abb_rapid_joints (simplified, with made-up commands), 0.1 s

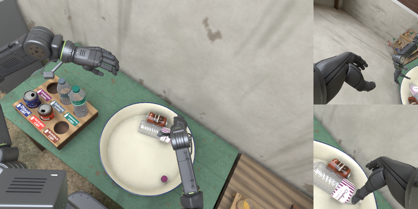R joints 62 34 -55 95 44 -69 35, 631 -108 179, 14 10 -99, 95 27 16, 81, tips 13 -10 103, 18 86 105, 4 89 106, -11 89 102, -24 87 86. L joints 114 63 -70 104 123 -53 -20, 473 150 537, 43 -45 -78, -26 77 -58, 45, tips 13 -11 104, 18 -68 105, 3 -68 105, -11 -69 102, -23 -70 92. Torso joints 664. Base. Camera 141 -131 1119, 49 14 -86, 54 -82 18
T_ROB_R: MoveAbsJ [61.9,33.6,-54.5,94.7,44.1,-68.6,35.1], v10, fine, tool0;
T_ROB_R: g_MoveTo 80.6;
T_ROB_R: Set_thumb [12.8,-9.9,103.2];
T_ROB_R: Set_index [17.6,86.5,105.1];
T_ROB_R: Set_middle [3.6,88.8,105.5];
T_ROB_R: Set_ring [-10.6,89.3,102.0];
T_ROB_R: Set_little [-23.9,87.2,86.2];
T_ROB_L: MoveAbsJ [114.2,62.5,-69.8,103.8,123.2,-52.7,-19.7], v10, fine, tool0;
T_ROB_L: g_MoveTo 45.0;
T_ROB_L: Set_thumb [13.1,-10.6,104.3];
T_ROB_L: Set_index [17.7,-68.2,105.3];
T_ROB_L: Set_middle [3.5,-68.2,105.2];
T_ROB_L: Set_ring [-10.9,-68.8,102.3];
T_ROB_L: Set_little [-22.8,-70.1,92.1];
Set_torso [663.9];
Set_base [0.0,0.0,0.0];

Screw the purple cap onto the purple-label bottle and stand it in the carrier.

T_ROB_R: MoveAbsJ [54.5,34.9,-55.5,94.8,39.3,-60.1,36.3], v300, fine, tool0;
T_ROB_R: Set_thumb [12.8,-10.1,104.0];
T_ROB_R: Set_index [17.6,88.4,105.1];
T_ROB_R: Set_middle [3.7,89.1,105.5];
T_ROB_R: Set_little [-23.8,87.1,86.4];
T_ROB_L: g_MoveTo 44.9;
T_ROB_L: Set_thumb [13.6,-10.4,104.2];
T_ROB_L: Set_index [17.6,-68.0,105.3];
T_ROB_L: Set_middle [3.3,-68.5,105.1];
T_ROB_L: Set_ring [-10.9,-69.0,102.3];
T_ROB_L: Set_little [-22.7,-70.1,92.1];
Set_base [0.0,0.1,0.0];
